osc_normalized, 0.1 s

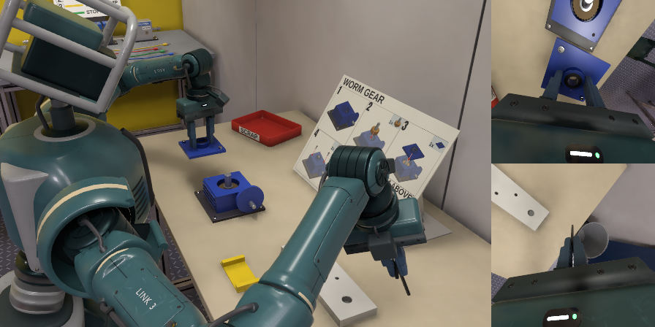R 453 -388 184, 44 0 -90, 74 -57 36, 4. L 355 278 131, 0 0 -100, -98 -21 0, 41. Base. Camera 29 -831 666, 33 82 -47, 92 -38 -2

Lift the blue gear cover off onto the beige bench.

[0.000, 0.000, 0.000, 0.000, 0.000, 0.000, 0.99, -0.022, 0.084, -0.048, 0.000, 0.000, 0.000, 0.44, 0.000, 0.000, 0.000]
